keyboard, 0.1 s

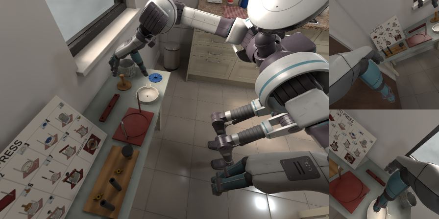R -150 440 582, 0 100 0, -100 0 2, 119, tips 21 -14 152, 30 130 154, 6 130 155. L 203 384 94, 0 100 0, 100 0 -2, 119, tips 21 14 152, 30 -130 154, 6 -130 154. Base. Camera 715, 2 77 64, 100 -2 0

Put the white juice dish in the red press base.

R> d1 f1 w1 q2 thumb 0 2 0 index 0 -2 0 middle 0 -3 0 L> thumb 0 -2 0 index 0 2 0 middle 0 3 0
